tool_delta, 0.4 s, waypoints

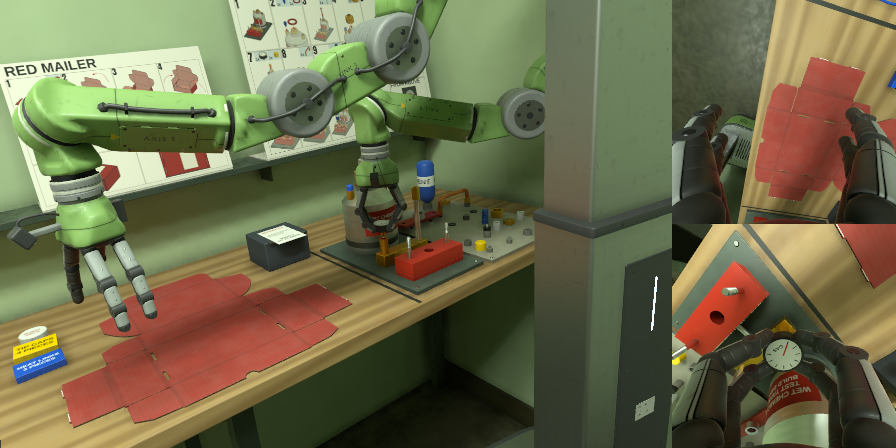R 60 358 1048, 0 100 1, -99 0 11, 19, tips 20 -18 145, 18 18 145, -18 17 145, -18 -18 145. L -345 279 619, 0 100 0, -74 0 68, 126, tips 18 74 147, 18 -74 147, -18 -74 147, -18 74 147. Base. Camera 458, -4 31 95, 99 12 0

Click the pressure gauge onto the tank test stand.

R500500504500500484485t498527486i502462478m502464479r502538478 L500500500 B500500500
